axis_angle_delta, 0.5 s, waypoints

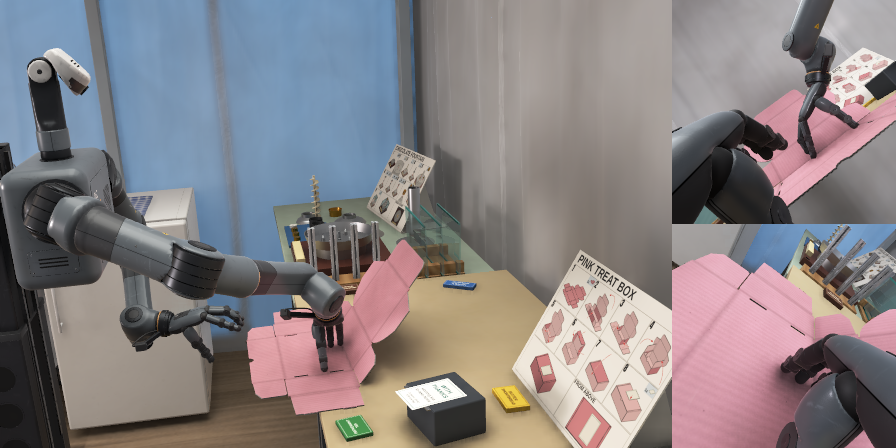R 583 -38 797, 1 3 -100, 16 99 3, 96, tips 17 -12 122, 29 104 124, 6 105 124, -18 105 121. L 347 71 810, 73 -14 -67, -65 13 -74, 96, tips 17 12 122, 29 -103 125, 6 -105 125, -18 -105 121. Base. Camera 432 -1597 1562, 12 95 -28, 99 -14 -6

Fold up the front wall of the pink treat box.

right position: -0.1 -0.1 -0.5; rotation: -0.85 0.15 -0.51 0.3; thumb: -0.1 0.1 0.0; index: 0.0 0.0 0.0; middle: 0.0 0.0 0.0; ring: 0.0 0.0 0.0
left position: -0.5 -1.7 -9.9; rotation: 0.15 0.92 -0.37 0.2; gripper: 9.6; thumb: 0.0 0.0 0.0; index: 0.0 -0.2 -0.1; middle: 0.0 0.0 0.0; ring: 0.0 0.0 0.0
base: 0.0 0.0 0.0
